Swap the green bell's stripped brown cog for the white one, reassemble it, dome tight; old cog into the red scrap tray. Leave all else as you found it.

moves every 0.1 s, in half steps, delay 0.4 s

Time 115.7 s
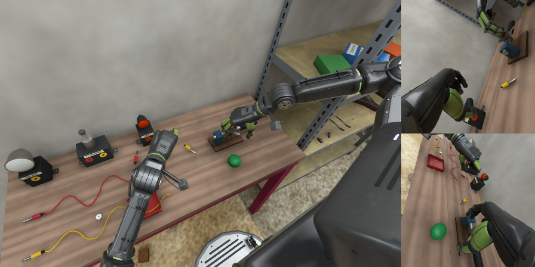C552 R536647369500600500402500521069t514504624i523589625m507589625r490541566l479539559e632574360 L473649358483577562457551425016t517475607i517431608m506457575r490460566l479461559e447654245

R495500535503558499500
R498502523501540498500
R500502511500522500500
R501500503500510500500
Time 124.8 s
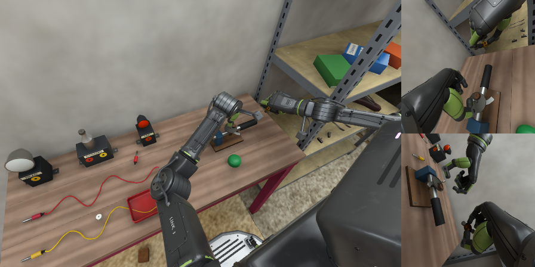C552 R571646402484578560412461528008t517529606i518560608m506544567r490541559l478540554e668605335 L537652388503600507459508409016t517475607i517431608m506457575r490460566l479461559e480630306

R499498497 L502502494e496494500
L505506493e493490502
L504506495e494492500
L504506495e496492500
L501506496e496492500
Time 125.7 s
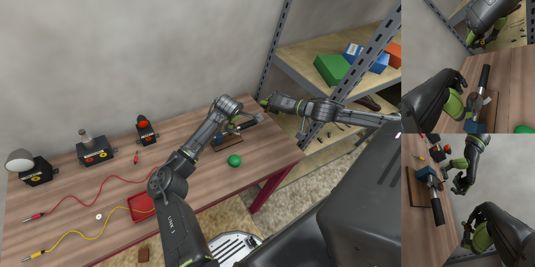C552 R571646402484579560412461528008t517529606i518560608m506544567r490541559l478540554e667604335 L538654387503600507459508409016t517475607i517431608m506457575r490460566l479461559e478628306

L499508497e496492500
L499508497e496492500
L499508497e496492500
L499508497e496492500
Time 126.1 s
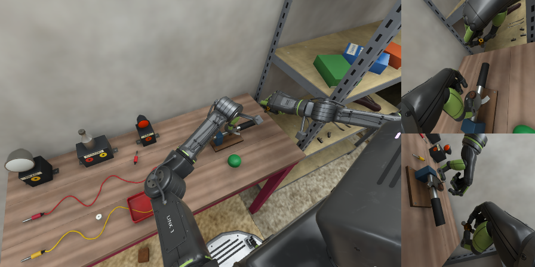C552 R571646402484578560412461528008t517529606i518560608m506544567r490541559l478540554e667604335 L538657387503600507459508409016t517475607i517431608m506457575r490460566l479461559e477627305

L499510497e496490500
L499508497e499490504
L499508497e497492501
L499508497e497492501
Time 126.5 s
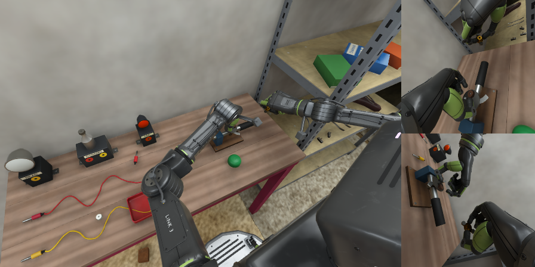C552 R571646402484579560412461528008t517529606i518560608m506544567r490541559l478540554e667604335 L538659387503600507459507409016t517475607i517431608m506457575r490460566l479461559e475625305

L498508499e499492502
Rt500502498i500495499 L499498497e504500501
hold
hold
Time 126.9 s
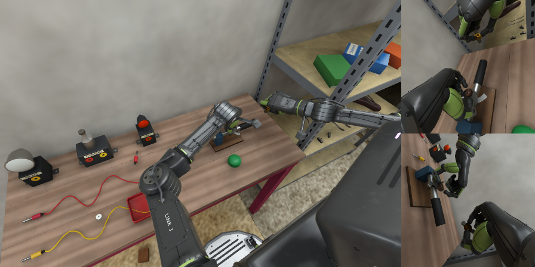C552 R571646402484579560412461528008t517529606i518560608m506544567r490541559l478540554e667605335 L538661387503600507459507409016t517475607i517431608m506457575r490460566l479461559e474624306

hold
hold
Lt501501500
Lt501498500i500503500
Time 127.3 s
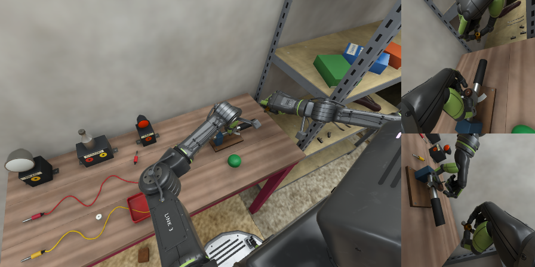C552 R571646402484579560412461528008t517529606i518560609m506544567r490541559l478540554e667604335 L538661387503600507459507409016t517475606i517431608m506457575r490460566l479461559e474623306

Lt501495500i500505500
L501498496i500505500e499492502
Li501506500e497490501
Li500500499
L500498496t500499500
Lt500498500
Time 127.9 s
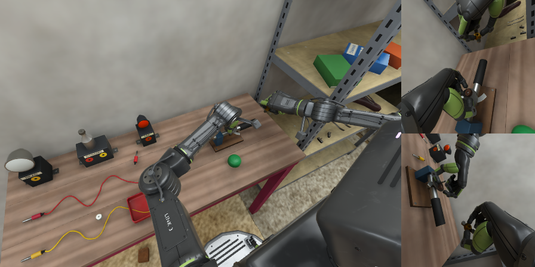C552 R571646402484579560412461528008t517529606i518560609m506544567r490541559l478540554e667604335 L538661387503600507459507409013t517473606i517433608m506457575r490460566l479461559e474623306

Lt500497500i500499500
Lt500496500
hold
Lt500500499i500501500m500500499r500500499
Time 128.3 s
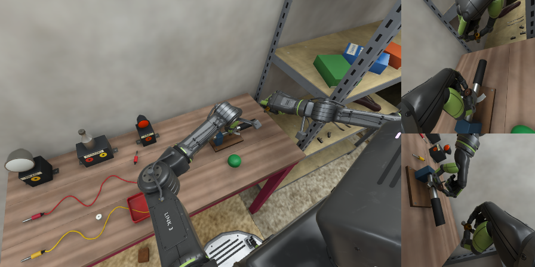C552 R571646402484578560412461528008t517529606i518560609m506544567r490541559l478540554e667604335 L538661387503600507459507409009t518470606i518435607m506457574r490460566l479461559e474622306

Lt500498498i500504499m500500498r500500498l500500498
Lt501496497i501506498m500500497r500500497
Lm500500497r500500497l500500497
Lt501495498i501505498m500500497r500500497
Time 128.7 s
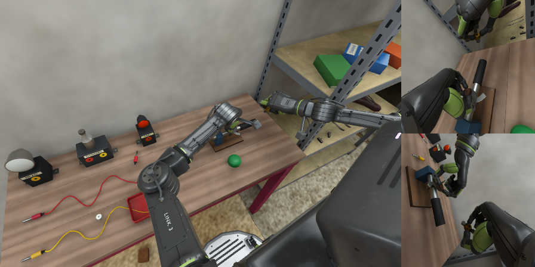C552 R571646402484578560412461528008t517529606i518560609m506544567r490541559l478540554e667604335 L538661387503600507459507409007t518467607i518435607m506457574r490460566l479461559e474622306

Lm500500497r500500497l501500498
Lt500494498m500500497r500500497l501499498
Lm500500497r500500497l500499498
L501492498m500500497r500500497l500500498
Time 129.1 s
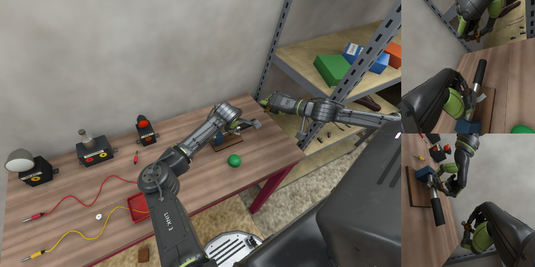C552 R571646402484579560412461528008t517529606i518560609m506544567r490541559l478540554e667604335 L538661387503600507459507409005t518467606i518438607m506457571r490460563l479460557e474622306

L501488498m500500497l500500498e499482504
L501480498m500500497r500499498l500499498e496472505
Rt500501499i501495497 L499472497e497478503
L499464497m500499498r500499498l500499498e501488503
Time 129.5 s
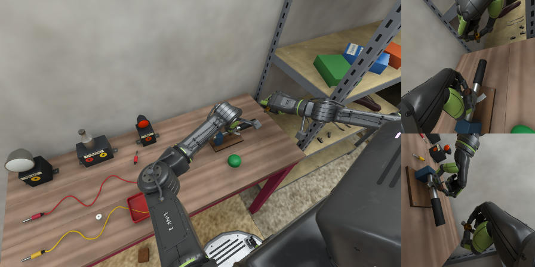C552 R571646402484579560412461528008t517529606i518560609m506544567r490541559l478540554e667604335 L538661387503600507459507409005t517467606i518438607m506456567r490460559l479460554e474622306

L499460497e501486503
L495468491504500500500
L486480481509500499500m500499499r499498499
L466488467516500498500
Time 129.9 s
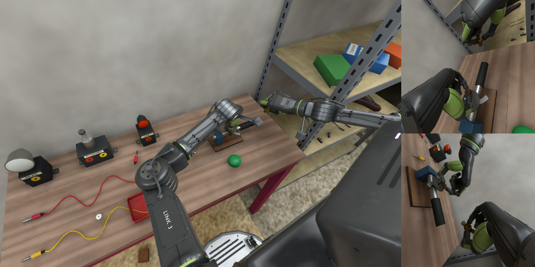C552 R571646402484578560412461528008t517529606i518560608m506544567r490541559l478540554e667605335 L538657387503600507459507409005t517467606i518438607m506456565r490459558l478459552e473618306

L446488451525500497500
L429490433532500495500
L419494421536500497500
L416498418534500501500
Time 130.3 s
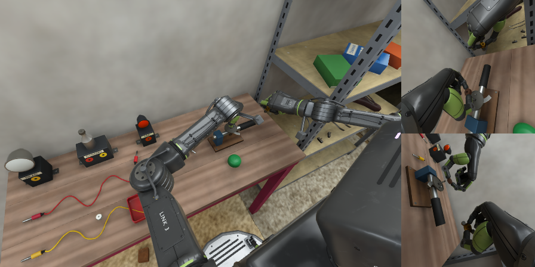C552 R571646402484579560412461528008t517528606i518559608m506544567r490541559l478540554e667605335 L536652385503599511459512410006t517467606i518438607m506455563r490458556l478458551e470616305

L417502416531498504500e425534384
L418504418526498504500e434522379
L416506418523498507500
L416510419515498510500
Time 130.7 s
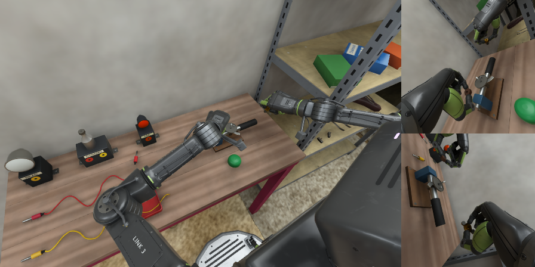C552 R570646402484578560412461528008t517528606i518559608m506544567r490541559l478540554e667605335 L521650372506593535460534415006t517467606i518438607m506454563r490458556l478458551e451623289

L415512421508498512500
L416512424502498512500
L416512424494498509500
L417516426486496507500
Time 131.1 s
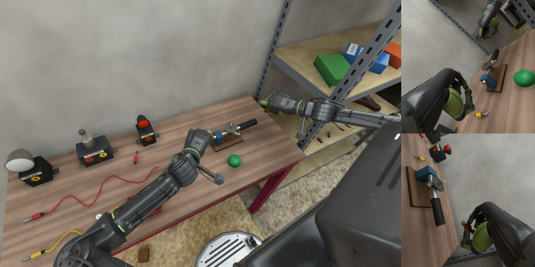C552 R571646402484578560412461528008t517528606i518559608m506544567r490541559l478540554e667605335 L500651353500585553459549423006t517467606i518438607m506454563r490458556l478458551e434629256

L417518426482496508500
L416524428475498503500
L418528431470500499500
L420536436467500496500
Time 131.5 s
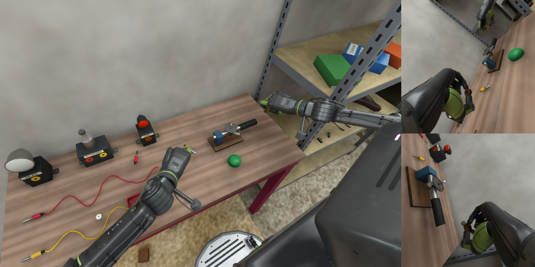C552 R571646402484578560412461528008t517528606i518559608m506544567r490541559l478540554e667605335 L484653339494585552457545421006t517467606i518438607m506454563r490458556l478458551e430624237

L425546440465500491500
L436554449467500487500
L451556461470500484500
L469548475477502487500e497498507
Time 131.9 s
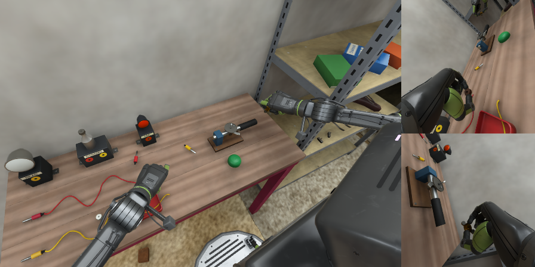C552 R571646401484578560412461528008t517528606i518559608m506544567r490541559l478540554e667605335 L467660323491593535457528414006t517467606i518438607m506454563r490458556l478458551e429612219

L482534484484502492500
L491516494
L499506497496500499500
hold
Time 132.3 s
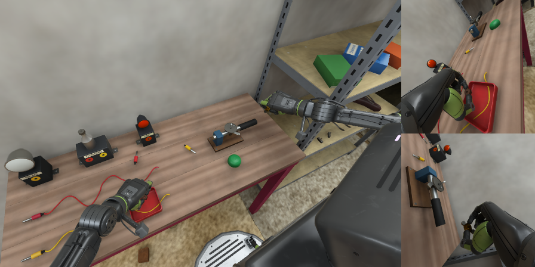C552 R571646401484578560412461528008t517528606i518559608m506544567r490541559l478540554e667605335 L454672313501599513460512409006t517467606i518438607m506454563r490458556l478458551e431609213

hold
hold
Lt501494497i500504499
hold
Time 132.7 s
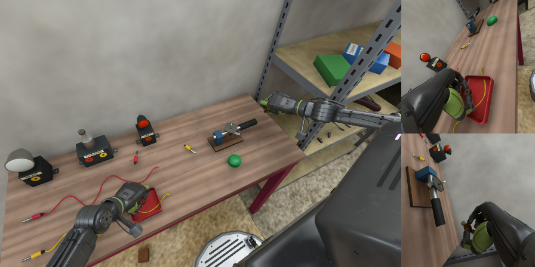C552 R570646402484578560412461528008t517528606i518559608m506544567r490541559l478540554e667604335 L453675311503600507459508409006t517467606i518438607m506454563r490458556l478458551e430609215

L502500501
hold
hold
hold
hold
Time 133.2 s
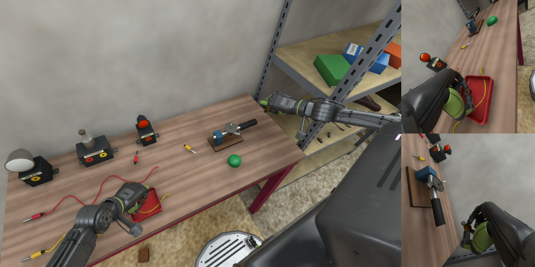C552 R570646402484578560412461528008t517528606i518559608m506544567r490541559l478540554e667604335 L453675311503600507459508409006t518466606i518437607m506454563r490458556l478458551e430609215

L503502497
L504504495
L505504493
L504504495
L503508497
L501510498
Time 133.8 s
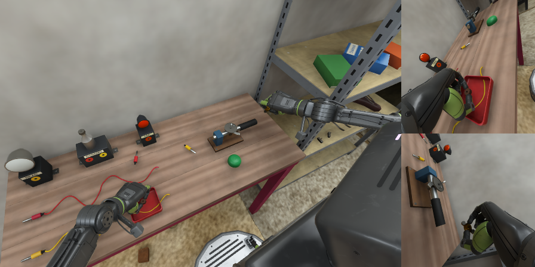C552 R570646402484578560412461528008t517528606i518559608m506544567r490541559l478540554e667604335 L453676311503600507459508409006t518466606i518437607m506454563r490458556l478458551e430609215

L500510500
L500510500
L500510500
L501510498
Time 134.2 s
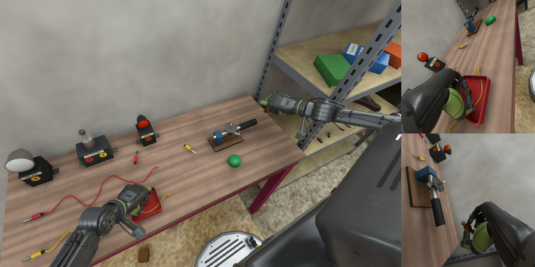C552 R571646402484578560412461528008t517528606i518559608m506544567r490541559l478540554e667604335 L454677311503600507459508409006t518466606i518437607m506454563r490458556l478458551e430609214

L501510498
L500510500
L500510500
L500498500
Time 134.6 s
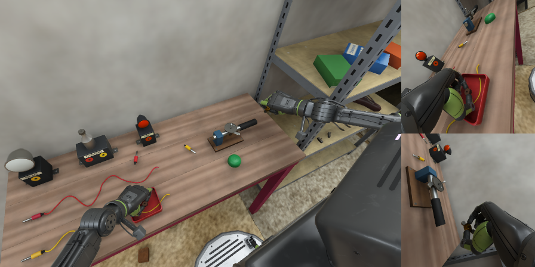C552 R570646402484578560412461528008t517528606i518559608m506544567r490541559l478540554e667604335 L454680311503600507459508409006t518466606i518437607m506454563r490458556l478458551e430610215

L499498497
hold
hold
L501498498
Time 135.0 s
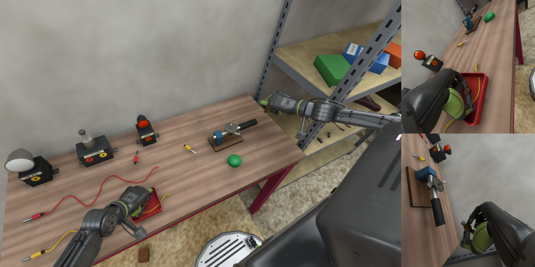C552 R571646401484578560412461528008t517528606i518559608m506544567r490541559l478540554e667604335 L454681311503600507459508409005t518466605i518437607m506454563r490458556l478458551e430610216

hold
Lt501495498i501505498
Lt500498499i500502499
Lt500501500i500499500
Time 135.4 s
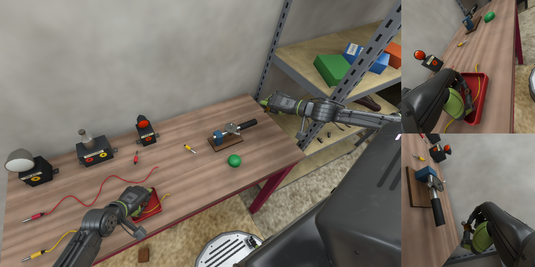C552 R571646402484578560412461528008t517528606i518559608m506544567r490541559l478540554e667604335 L454681311503600507459508409005t518466605i518437607m506454563r490458556l478458551e430610215

Lt500503500i500497500
Lt500505501i500495500
Lt499508501i499494500m500501504r500502502l500501501
Li499497500m500501506r500502506l500502505
Lt499505501r500500505l500501504
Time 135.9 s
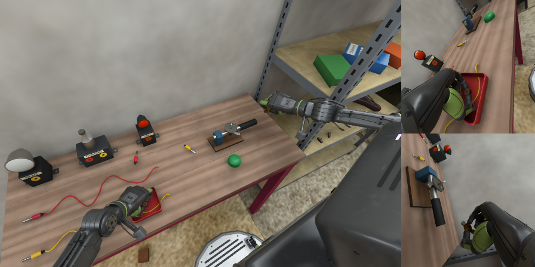C552 R571646402484578560412461528008t517528606i518559608m506544567r490541559l478540554e667604335 L454681311503600507459508409007t518467606i518436607m506454563r490458556l478458551e430610215

Lt500503501m500500506r500500504l501502504
L501496498t500503501m500501505r500500502l501501504
L501488498m500501505r500500502l501501504
L500476500t500501500r500500502
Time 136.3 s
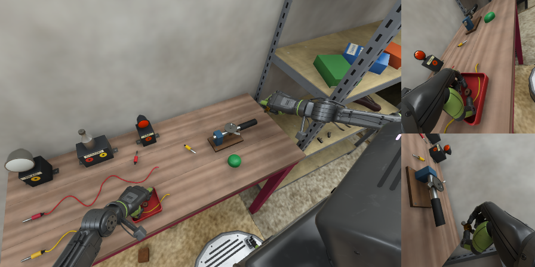C552 R571646402484578560412461528008t517528606i518559608m506544567r490541559l478540554e667604335 L454681311503600507459508409015t517473606i517431607m506455566r490459558l478460552e430610215

L500466500t500499499r500500502
L494466498r500500502
L486474497500498500500t500499500r500500502
L469478492500494500500t500499500
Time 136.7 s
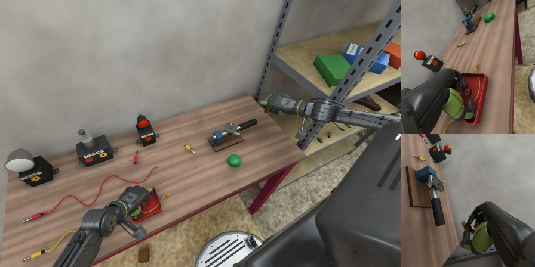C552 R570646402484578560412461528008t517528606i518559608m506544567r490541559l478540554e667604335 L454680311503600507459508409018t517477607i517431607m506457573r490459563l479461558e430610215

L449476486500492500500r500501501
L428478480500492500500
L414484477500490500500
L407496474500488500500
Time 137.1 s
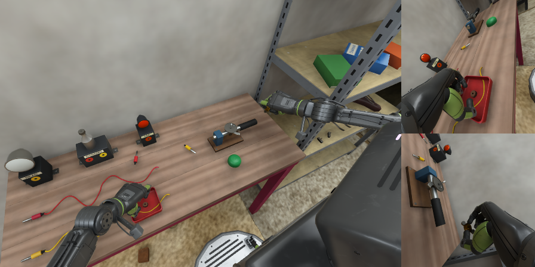C552 R571646402484578560412461528008t517528606i518559608m506544567r490541559l478540554e667604335 L453674310503600507460508409017t517476606i517431607m506457574r490459565l479461559e430608213

L406508476500488500500
L416520478500490500500
L432528482500490500500
L453528488500492500500
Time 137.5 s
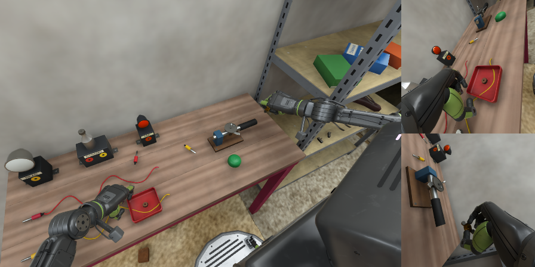C552 R570646401484578560412461528008t517528606i518559608m506544567r490541559l478540554e667604335 L438670307503600507466508406016t517475606i517431607m506457574r490460566l479461559e432606208

L472522493
L489512496499498502500
L499504497
hold
